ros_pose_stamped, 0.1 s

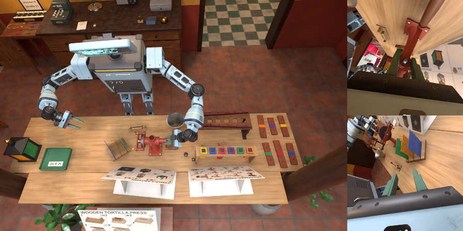R 398 -291 241, 13 80 -58, 69 -50 -53, 40. L 492 308 170, -11 -78 -61, 98 1 -20, 29. Base. Camera 1059 432 1454, -51 -5 -86, -1 100 -5
right_pose: {position: {x: 0.3980, y: -0.2909, z: 0.2411}, orientation: {x: -0.836, y: -0.303, z: -0.225, w: 0.399}}
right_gripper: {position: 0.0399}
left_pose: {position: {x: 0.4923, y: 0.3083, z: 0.1705}, orientation: {x: 0.600, y: 0.669, z: -0.366, w: 0.243}}
left_gripper: {position: 0.0291}
base: {forward: 0.0000, left: 0.0000, turn_left: 0.000}

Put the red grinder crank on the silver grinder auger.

right_pose: {position: {x: 0.3979, y: -0.2911, z: 0.2411}, orientation: {x: -0.836, y: -0.303, z: -0.225, w: 0.399}}
left_pose: {position: {x: 0.4924, y: 0.3073, z: 0.1704}, orientation: {x: 0.600, y: 0.669, z: -0.366, w: 0.243}}
left_gripper: {position: 0.0461}
